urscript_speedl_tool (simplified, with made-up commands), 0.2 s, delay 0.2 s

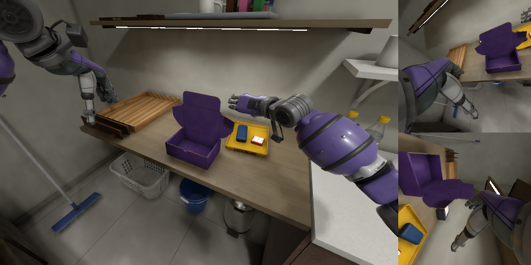R 180 279 561, 21 49 85, -93 -16 33, 96, tips 15 -12 123, 21 106 124, 4 106 125, -13 107 122. L -236 173 356, 0 100 0, 4 0 -100, 96, tips 15 12 123, 21 -106 124, 4 -106 125, -13 -107 122. Base. Camera 532, 0 57 82, 100 0 0

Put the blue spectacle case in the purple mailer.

right: speedl(in_tool([0.093, -0.144, 0.031, 0.44, 1.05, 0.46]), a=5)
right: rq_move(0)
right: set_thumb([0.000, 0.000, 0.000])
right: set_index([0.000, 0.000, 0.000])
right: set_middle([0.000, 0.000, 0.000])
right: set_ring([0.000, 0.000, 0.000])
left: speedl(in_tool([0.000, 0.000, 0.000, 0.00, 0.00, 0.00]), a=5)
left: rq_move(0)
left: set_thumb([0.000, 0.000, 0.000])
left: set_index([0.000, 0.000, 0.000])
left: set_middle([0.000, 0.000, 0.000])
left: set_ring([0.000, 0.000, 0.000])
set_base([0.000, 0.000, 0.00])
